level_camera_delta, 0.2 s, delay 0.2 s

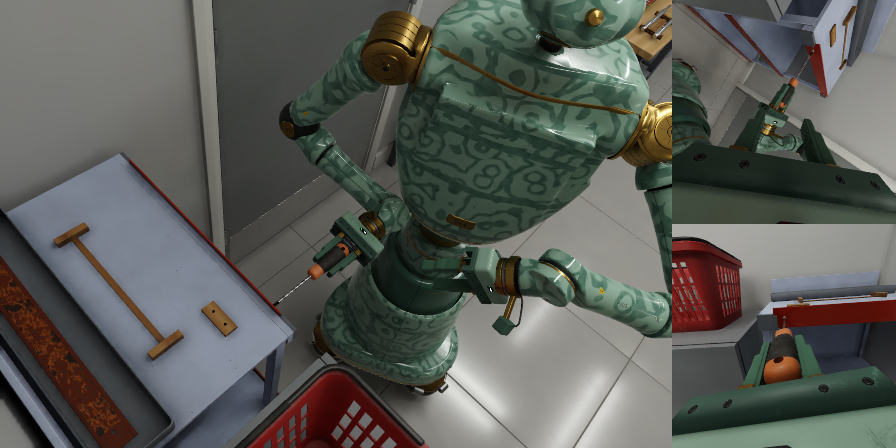R 113 930 551, -69 -2 -72, -71 -16 69, 32. L 296 802 468, -74 60 29, -59 -80 13, 50. Base. Camera 1838, 12 81 57, 99 -14 0

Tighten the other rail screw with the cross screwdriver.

R496499495420501418491 L499500499500500500500 B500500500
